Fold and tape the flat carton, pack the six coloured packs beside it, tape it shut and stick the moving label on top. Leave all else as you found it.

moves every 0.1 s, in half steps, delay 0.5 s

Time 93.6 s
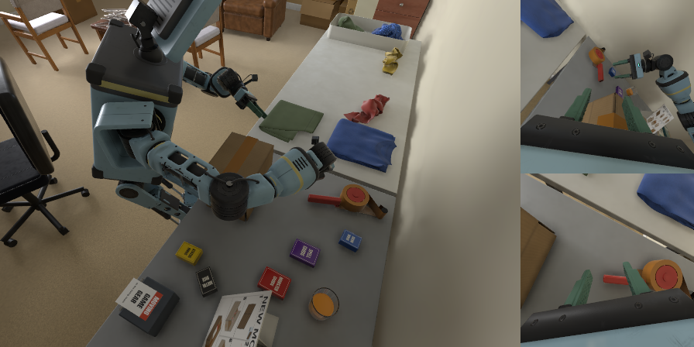C551 R553690407507589545597484518056e485636340 L507668461568538438471436429057e438691550

R472470514525536547500 L499518548477506525500
R471470515525534550500 L501518547477506525500
R472470514523532551500 L500518545477506525500
R473468515523532551500e486500483 L499520548476506524500
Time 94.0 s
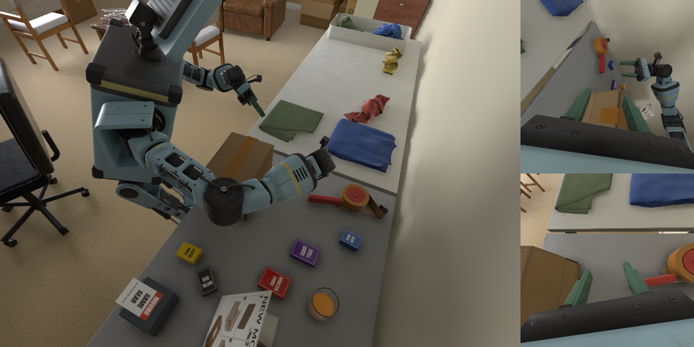C551 R547684410498579561598514485056e482637336 L506673471559538429482420442057e428689561

R473468515523530551500e484500482 L499518548476504524500
R472468514523528551500 L501518547477504525500
R472468514523524554500e481520484 L501518547477506525500e485500505
R472466514523522557500e481532487 L499518548477506525500
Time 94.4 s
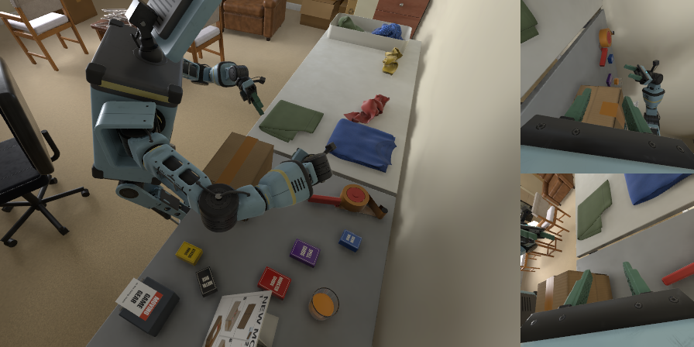C551 R541677413491565576579550466056e479638332 L505677482550535420495410458057e421686568

R474468512521520558500e478540487 L501518550475506527500
R472468514521518558500e480540489 L501518550474506525500
R472466514523516560500e478540490 L502518551474506525500
R474464512523516560500e475538490 L501518550475506527500
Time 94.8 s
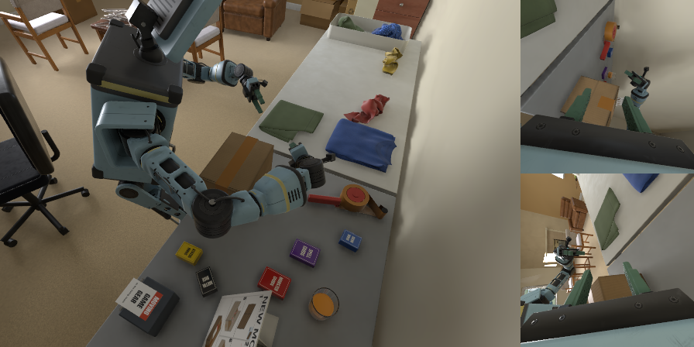C551 R535670417488547587544581462056e475639328 L505681492541528413512404475057e415686570

R474466512521516558500e474538488 L501518550475506527500
R478470511520514554500e475534490 L502516546478504524500
R487482506514508535500e485520495 L502508530486502515500
R496492501e493508498
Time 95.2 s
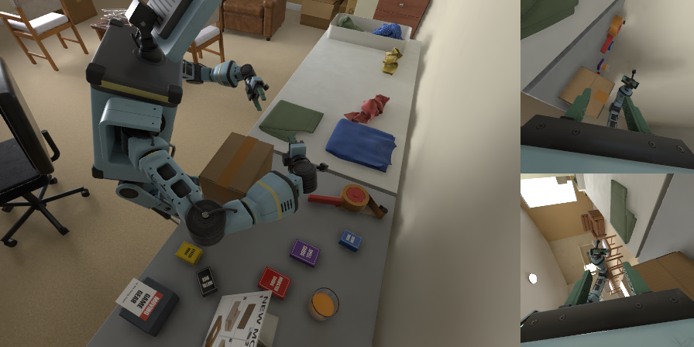C551 R529663419486528595499596472056e471646325 L505684503533518407530405492057e413687570

hold
hold
B500500499
B497501492
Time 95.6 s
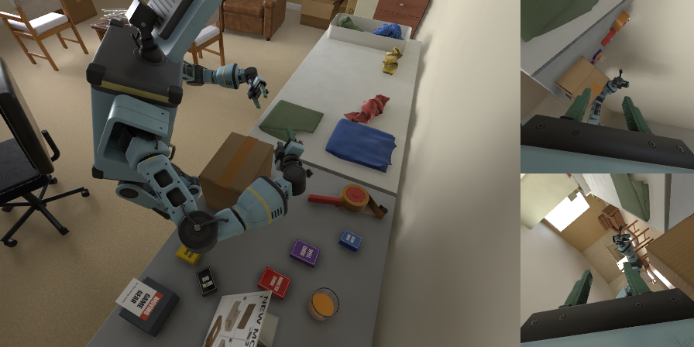C551 R523656422490508599456589488056e465654323 L505688514527506404547412507057e413689569

B492503480
B487505466
B482507452
B478509442
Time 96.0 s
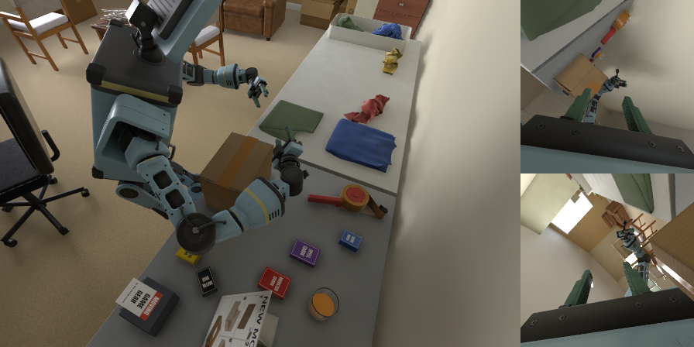C551 R523655422491505599451587491056e464655323 L505688515527505404549413509057e414689569

R498500501 B476511434
B474511429
B474511427
B474511428
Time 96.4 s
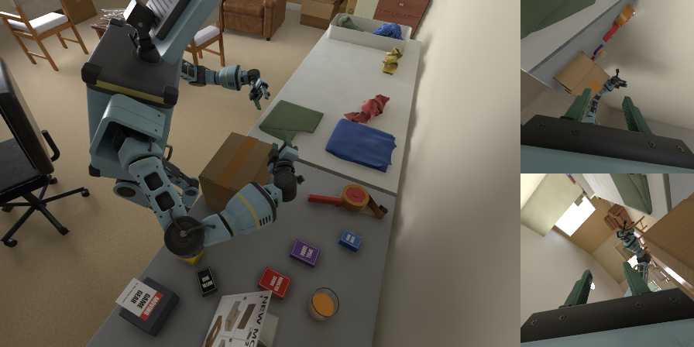C551 R518655415496505600450587494056e454655319 L506688509521505402550413506057e418689568

B475511432
L501502502 B478509440
B482507450
B486506463
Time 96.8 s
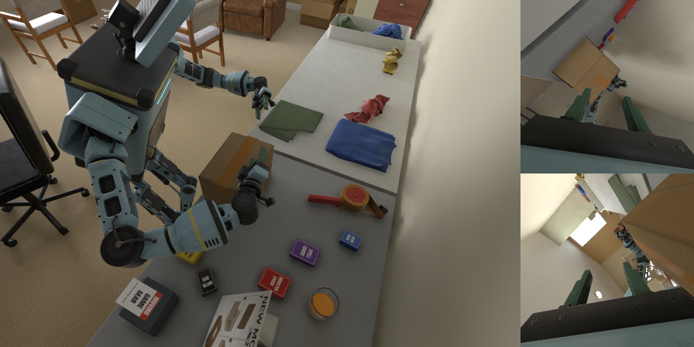C551 R499655394516505599450587504056e418655312 L505688489502505400550413497057e430689563

B491504476
hold
hold
hold
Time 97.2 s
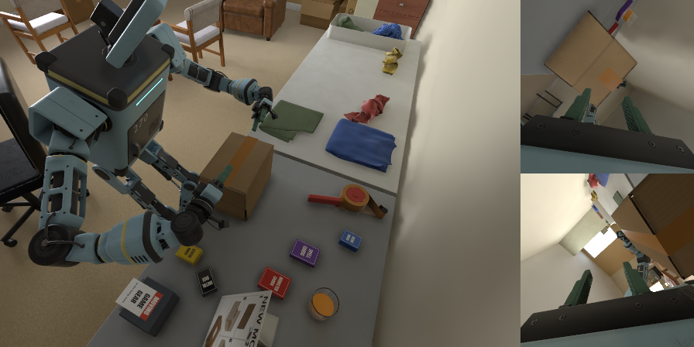C551 R474654376535505593452587514056e379655313 L500688468482505402548413487057e442689556

hold
hold
R498542501e498532510
R497588500e497564521
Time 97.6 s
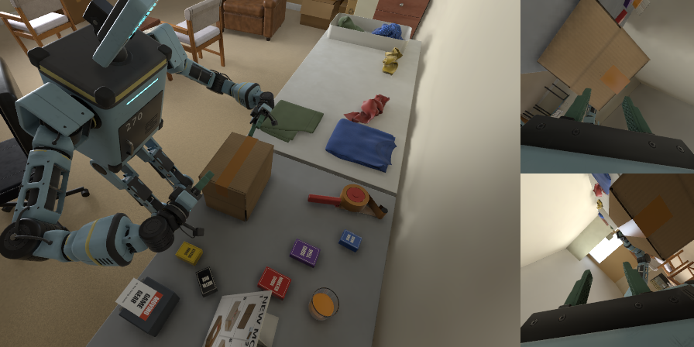C551 R464654371543505590454587518056e363655315 L497688460474505404547413483057e446689552

R497610500e496578530
R497604500498500501500e499578535
R497604500e500576540
R497598500e502560536
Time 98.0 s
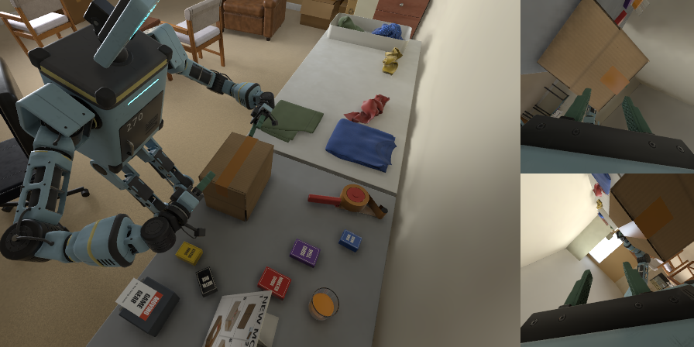C551 R465655371542505590453587517056e364655315 L497688460474505404547413483057e446689553

R498562501
hold
hold
hold
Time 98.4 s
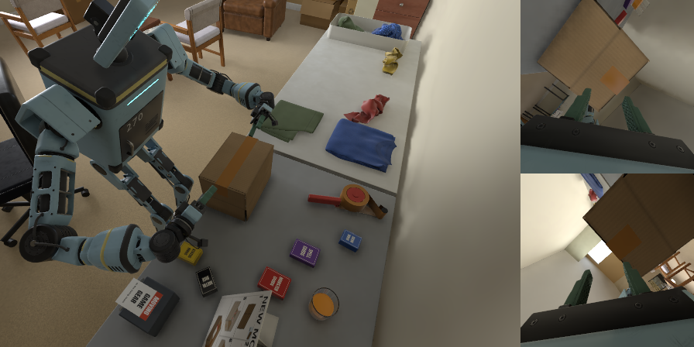C551 R464675371542505590453587517056e363670321 L497688460474505404547413483057e446689553

hold
hold
R502500499
hold
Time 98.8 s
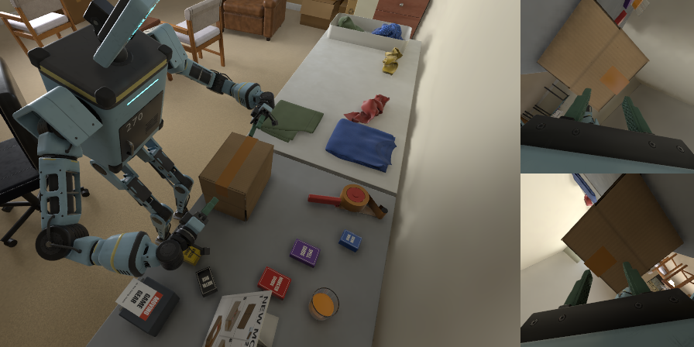C551 R464688371543505590453587517056e363679326 L497688460474505404547413483057e446688553

hold
hold
R498508513 L492508475
R497516527 L482516452500502500500
R496520532 L479520442
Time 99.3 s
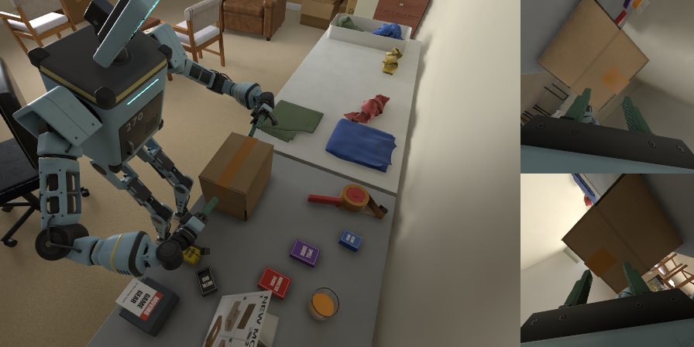C551 R464688371543505590453587517056e364678326 L497688460474505404547413483057e446688553

R496518530500502500500 L480518446
R499514527 L483512456
R504506523 L487506469
R506502522 L492502478
R506500519 L494500481
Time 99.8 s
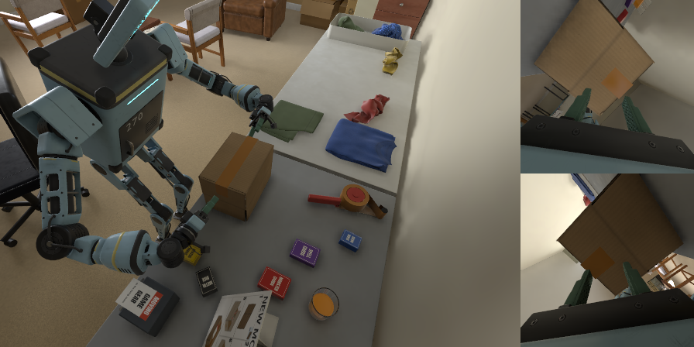C551 R464690374543505590453587517056e363680327 L495690455473505404547413483057e446690550

R505500512 L495500488
hold
hold
hold
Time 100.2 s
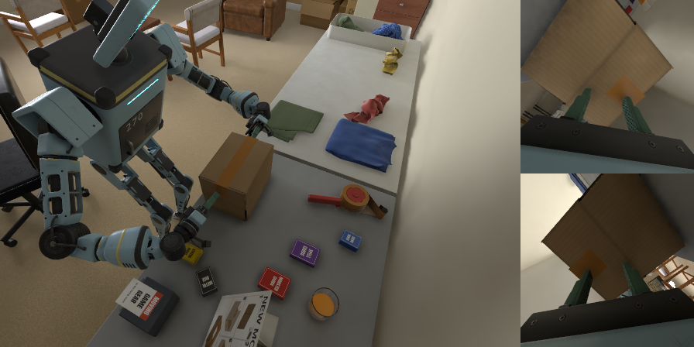C551 R464693380543505590453587518056e363682328 L492693445473505404547413482057e446693545

R501500507 L496500493
R504496510500498503500 L496496490500502503500
R506478510505498515500 L500478487505502515500
R509460508511500528500 L502458487509500529500
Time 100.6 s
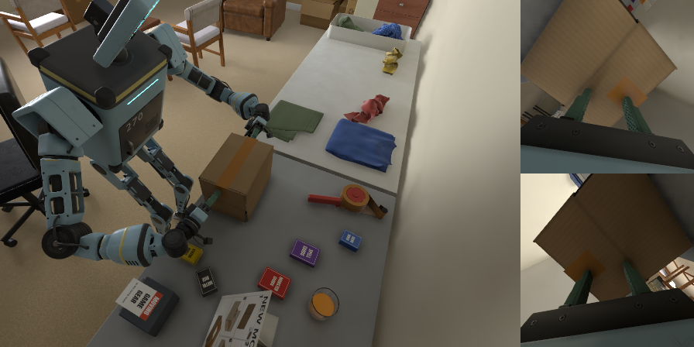C551 R465693382544505590453587518056e364683329 L491693443473505404547413482057e446694544

R509458508513500534500 L502456487512500535500
R509468508514500535500 L502466487513500536500
R512476508514500535500e519476486 L504474486513500536500
R512478508514498535500e521476487 L504478486513500536500
R509482508514498535500 L502482487513500536500
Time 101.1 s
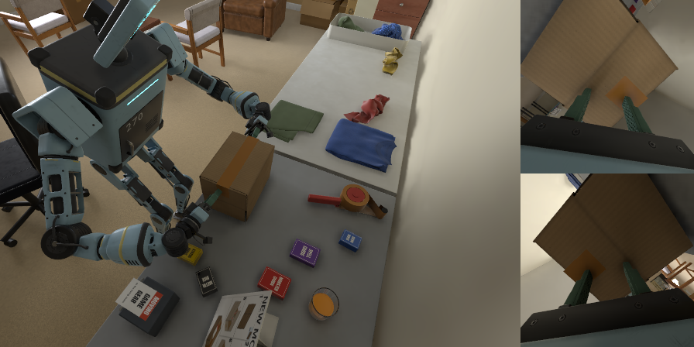C551 R465690381543506590447582520056e364681328 L492690442472506404553418479057e447693544

R509484508514500535500 L502486487513500536500
R509490508514500535500 L502492487513500536500e517482496
R512494508514500535500 L502494487513500536500
R512500508514500535500 L504498486512500535500
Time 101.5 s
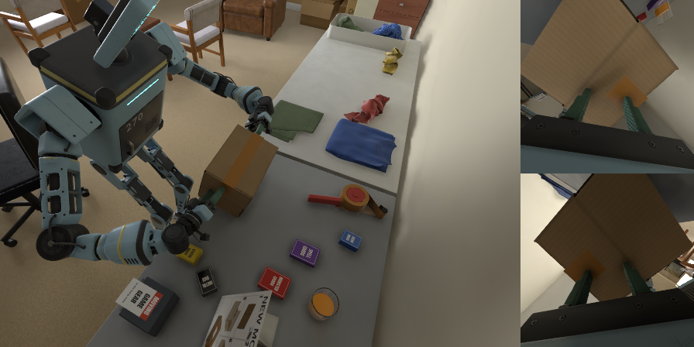C551 R467683381542508591428563528056e367676324 L494684442470509405572437472057e452688545

R511504509516500537500e518508508 L502504487513500536500
R509506508514500535500 L502508487514500535500
R509510508514500535500 L502512487514500535500
R512514508514502535500 L504514486513500536500
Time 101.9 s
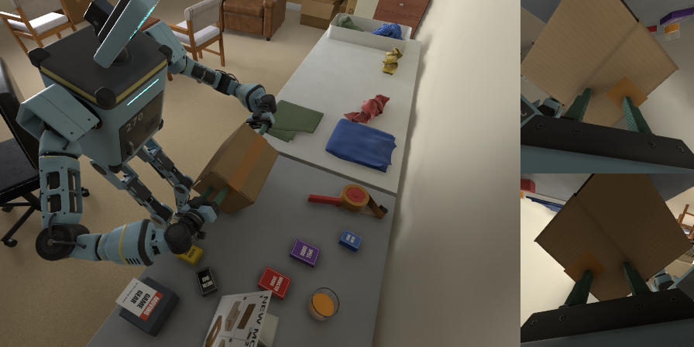C551 R469681380539510592414539532056e370672323 L495681441468510406586461467057e456684544

R512520508514502535500e518512511 L502520487513500536500
R512522508514500535500e517520517 L501524486514500535500
R511528506516502537500e519516516 L501528486514500535500
R512530508516502537500 L501530486513500536500
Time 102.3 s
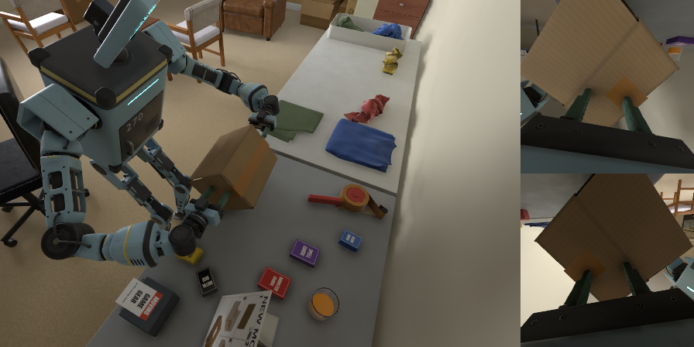C551 R470682379536511593407511535056e373672323 L497682441465510407593489464057e459681543

R512534508514502535500 L501534486514500535500
R512538508514502535500e518522521 L501538486514502535500
R512538508513502534500e518524521 L501538486512502532500
R509536508507502520500 L497534487507500520500
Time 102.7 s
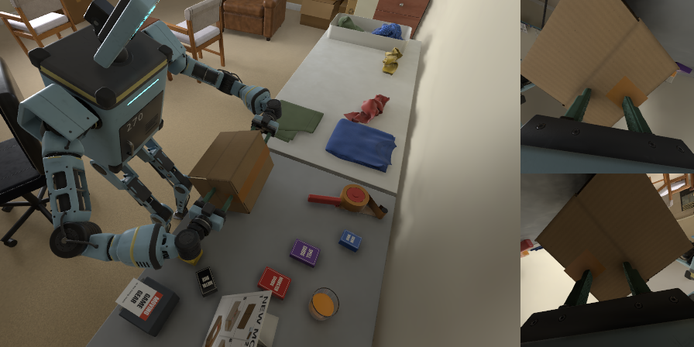C551 R472686379533510594408483534056e376673325 L499687440463510408592517465057e461681541

R504528507 L495528491
R496518495497502500500 L498514504500502497500
R493510482496500493500 L503506516498500491500
R490502477488500471500 L506504522489498469500
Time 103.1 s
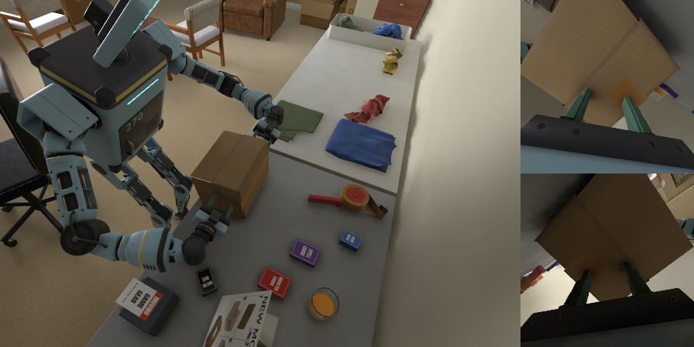C551 R474694378530509595416456531056e380676329 L501694439461509409584544468057e462681536

R488504486478500450500 L501506520480500449500
R492504494473500439500 L498502513476500439500e486508515
R495502497473500436500 L497502505476500436500e488508513
R497500500475500437500 L500502503476498436500
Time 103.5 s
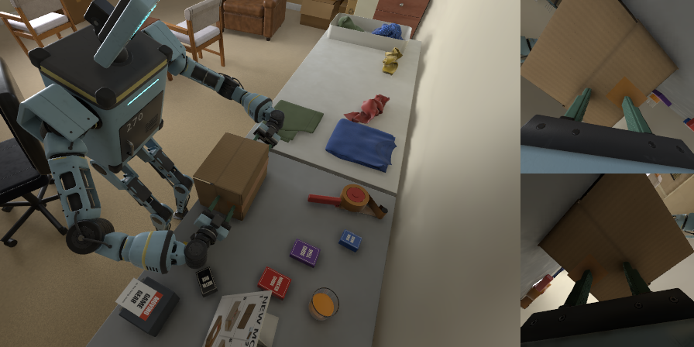C551 R474699377530508595418452530056e382679331 L501699440460509409582548469057e462682534

R498502501475500437500 L500502500475498437500
R500500503475498437500 L499498498475500437500
R498500501475498437500e488514508 L497500500475500437500
R498498501475498437500 L497500500475500437500
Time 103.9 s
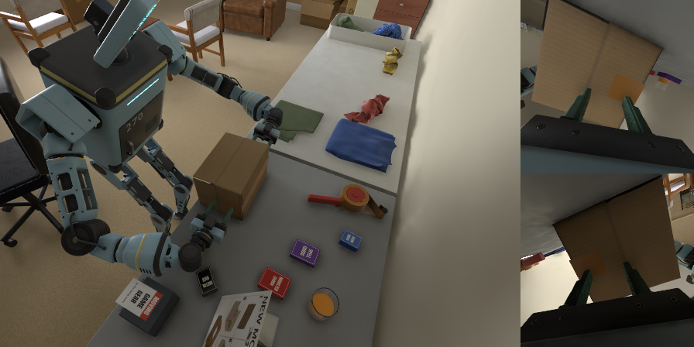C551 R472699374534510593407491535056e378680330 L501699443464510407593509464057e459684537

R497500503475500437500 L497500500475500437500
R497500503475500437500 L498498501476500436500
R498500504477498440500 L497500500477498440500e486512499
R504498510487498464500 L495498491484498463500
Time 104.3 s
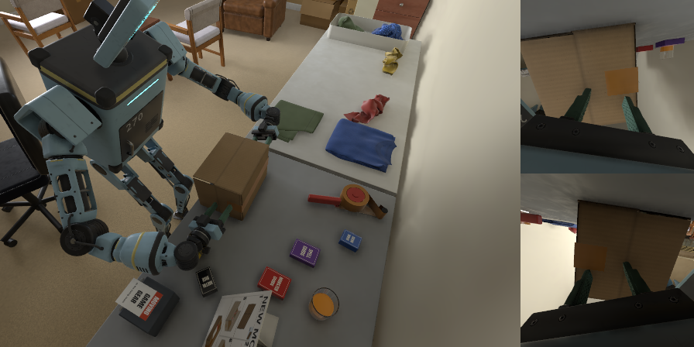C551 R472699375539510592414541532056e374684332 L501700443468509406585459467057e456687538

R507500518495500488500 L493500482495500488500
R508500522 L492500478
R507500520 L492500478
R503500513
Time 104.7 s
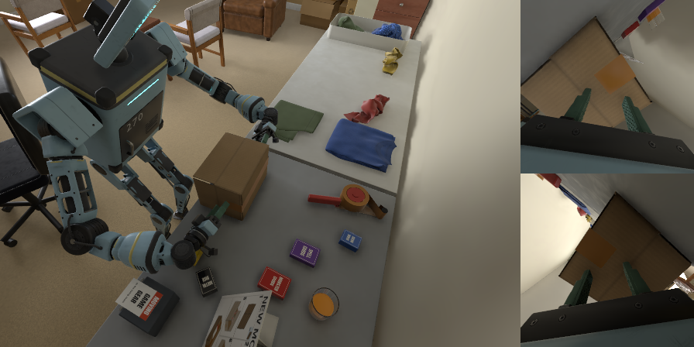C551 R471699375543506590444580521056e371688334 L501699443472506404555419478057e452692538

R502502511
hold
L495500491
hold
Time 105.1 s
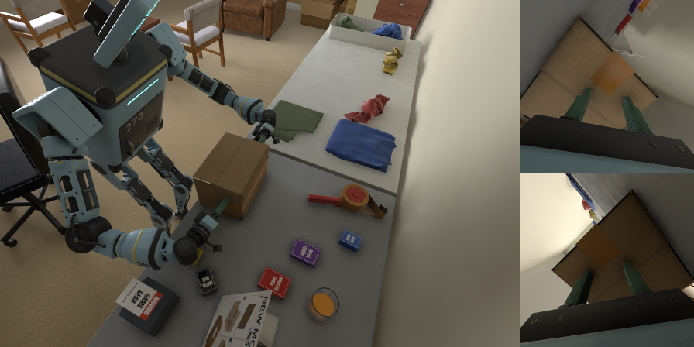C551 R472699378544505590453587518056e372690337 L499700440473505404546413482057e451693536

R502500511
R502498511500498503500 L496496490500500503500
R505484512506498516500 L498482489505500515500
R506472510512500529500 L498470489509500529500
R508472509513500534500 L498470489512500535500
R508482509514500535500e513478484 L500480487511500538500
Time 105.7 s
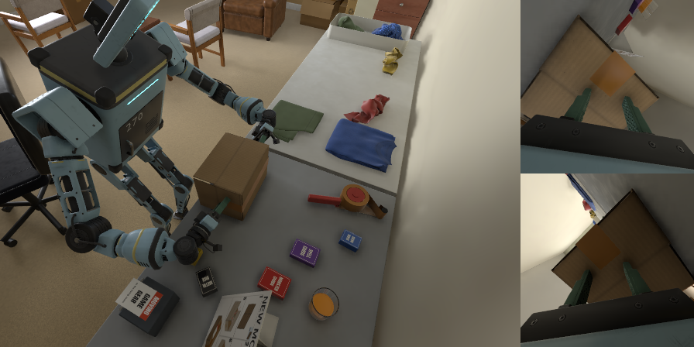C551 R473699379544505590454587518056e372690337 L499700440473506404546413482057e451693536

R508488509514500535500 L500488487511500538500
R508492509516500537500 L500492487513500536500
R508494509516500537500 L500494487513500536500
R508496509514500535500 L500496487513500539500
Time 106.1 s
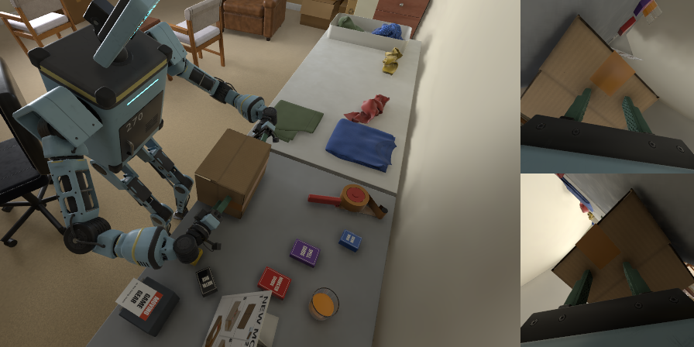C551 R473695378543506590442578522056e372688336 L500696440472507404558422477057e452691537

R508498509514500535500 L500498487513500536500
R508502509516500537500 L500502487513500536500
R508506509516500537500 L500506487513500536500
R508510509516500537500 L500510487513500536500
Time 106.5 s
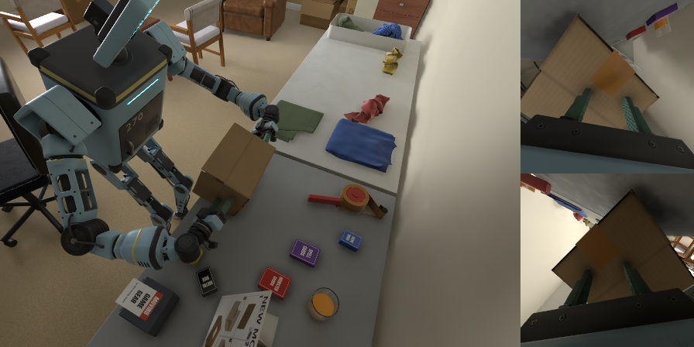C551 R474693378541508591424557529056e374684332 L501693439470509405576442470057e455688537

R508512509514500535500 L500512487513500536500
R508514509514500535500 L498514489513500536500
R508516509514502535500 L498518489513500536500
R508520509516502537500 L500520487516500537500e511494488
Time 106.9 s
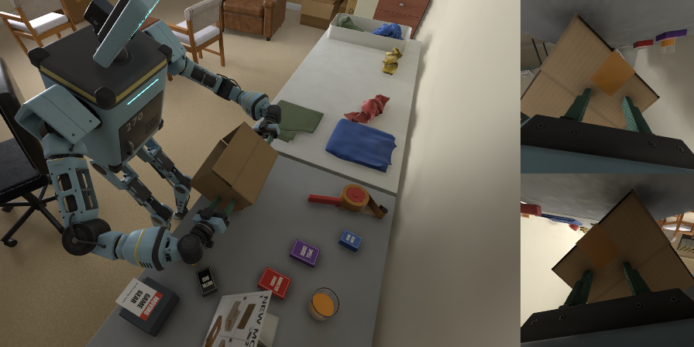C551 R475693377538510592411532533056e377682331 L502694439467510406588467466057e458686536

R508522509516502537500 L500524487516500537500e511494485
R508524509516502537500 L498526489513500536500e507498481
R509526508514502535500 L497528487513500536500
R509532508513502536500 L497530487514500535500
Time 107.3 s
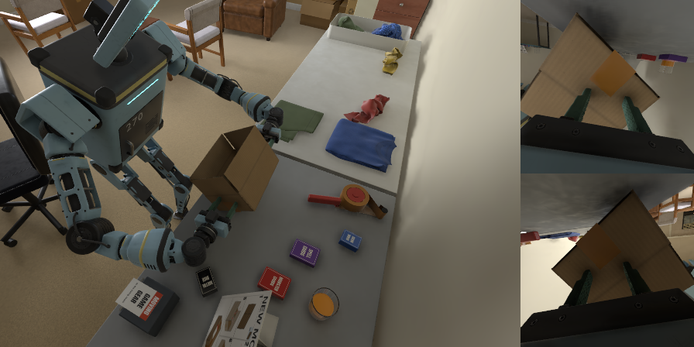C551 R476696377535511593406505535056e380681332 L503696438465510407593495464057e460684534

R509532508513502536500 L500532487514502535500
R508532509513502534500 L500532487515502532500
R508532509502500524500 L495532488514504519500
R507526508493496514500e521490503 L494526490512506505500
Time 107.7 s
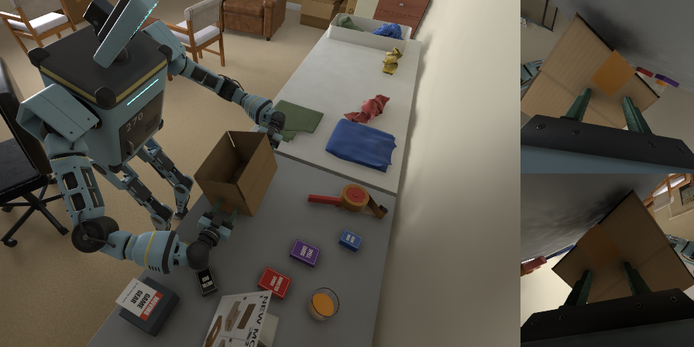C551 R477701377533510594409476534056e383681333 L504702438463509408591524466057e462683531

R505516509 L494514490507506499500
hold
R504502510497500500500
hold
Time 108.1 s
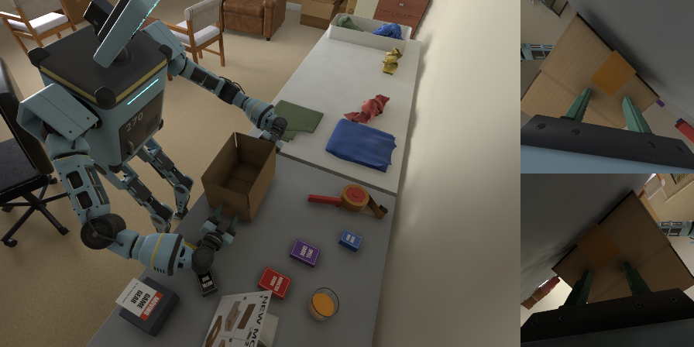C551 R478708376530509595418452530056e387682336 L505709438460510409582548469057e463683526

R504500507 L493500492
R495492491503502500500 L501492507498498501500
R488480474507504496500 L508480528493496501500
R477458461505506490500 L510458545490496495500
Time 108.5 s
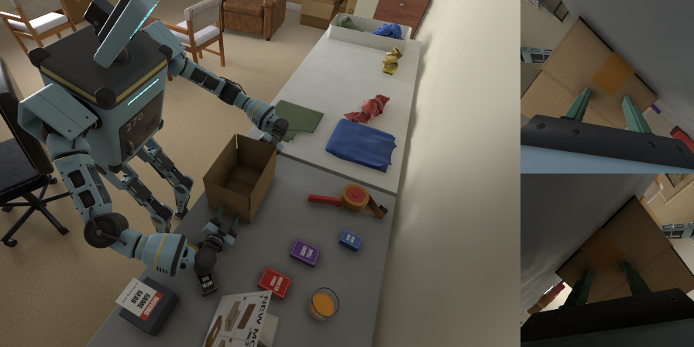C551 R478711376528513595419450530056e390680336 L505711438458513410581550469057e464682523

R471438464498504483503 L502440548490498488500
R473426468492498478500 L497426548491500481500
R476428473485494476514 L491426545496504474500e498470568
R494452478472484477500 L486444542505512469500
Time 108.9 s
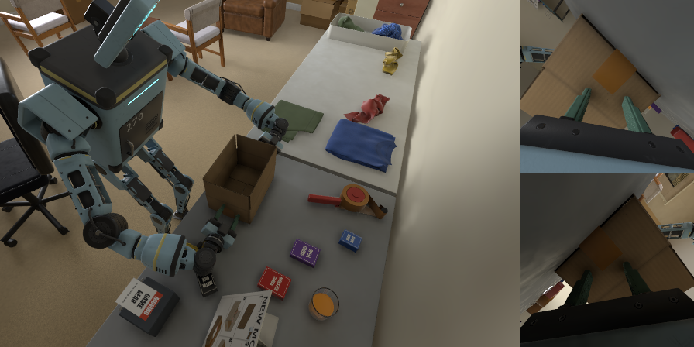C551 R477710375528512595419450530056e390680336 L506710439458512410581550469057e464682524

R510480484461474476513 L480468538514520467500
R522496486456468477500 L477482538518526466500
R525504486452468478507 L477484538520528465500
R525504486449468478500 L477484538521528466500
